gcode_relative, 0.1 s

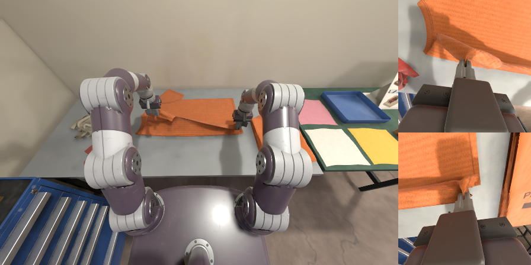R 503 -233 880, 0 0 -100, 2 -100 0, 4. L 542 243 954, 13 0 -99, 1 -100 0, 4. Base. Head 0 54. Camera 16 0 1505, 58 0 -81, 0 -100 0

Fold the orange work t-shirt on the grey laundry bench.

T1 G91 G1 X-5.3 Y0.3 Z3.9 A0.0 B0.0 C0.0 S0.5
T2 G91 G1 X-11.3 Y-0.7 Z9.5 A0.0 B0.5 C0.0 S0.0
